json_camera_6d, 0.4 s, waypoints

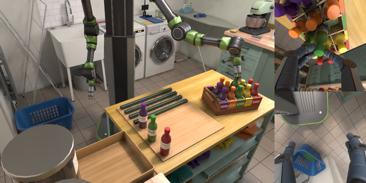R -385 16 1819, -2 88 48, -7 48 -88, 126, tips 0 -75 146, 12 74 147, -12 74 147. L 635 -100 1326, 26 87 41, 30 -48 83, 17, tips 0 16 144, 12 -18 146, -12 -17 146. Base. Camera 1731, 1 -83 -56
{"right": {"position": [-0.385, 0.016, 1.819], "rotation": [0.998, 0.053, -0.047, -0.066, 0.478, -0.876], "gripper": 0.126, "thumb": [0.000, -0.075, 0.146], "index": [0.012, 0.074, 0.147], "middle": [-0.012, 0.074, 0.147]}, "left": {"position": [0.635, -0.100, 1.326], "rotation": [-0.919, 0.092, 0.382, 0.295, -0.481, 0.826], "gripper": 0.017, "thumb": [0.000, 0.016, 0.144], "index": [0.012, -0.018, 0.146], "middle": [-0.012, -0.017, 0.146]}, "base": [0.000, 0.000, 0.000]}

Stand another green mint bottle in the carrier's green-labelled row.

{"right": {"position": [-0.386, 0.016, 1.820], "rotation": [0.997, 0.051, -0.050, -0.068, 0.475, -0.877], "gripper": 0.126, "thumb": [0.000, -0.075, 0.146], "index": [0.012, 0.074, 0.147], "middle": [-0.012, 0.074, 0.147]}, "left": {"position": [0.634, -0.064, 1.351], "rotation": [-0.920, 0.090, 0.382, 0.295, -0.481, 0.825], "gripper": 0.003, "thumb": [0.000, 0.006, 0.140], "index": [0.012, -0.008, 0.142], "middle": [-0.012, -0.007, 0.142]}, "base": [0.000, 0.001, 0.000]}
